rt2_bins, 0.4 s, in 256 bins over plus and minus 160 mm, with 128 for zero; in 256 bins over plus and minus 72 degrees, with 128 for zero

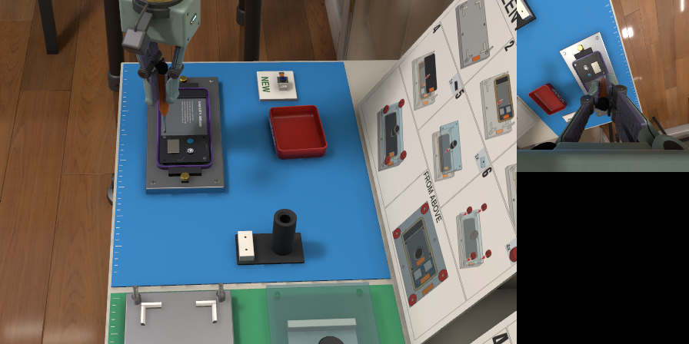R 702 3 113, 0 0 -100, -34 -94 0, 9. Camera 1552 73 851, -69 5 -72, 2 100 5

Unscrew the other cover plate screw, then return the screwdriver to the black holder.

0 128 128 120 128 128 128 254
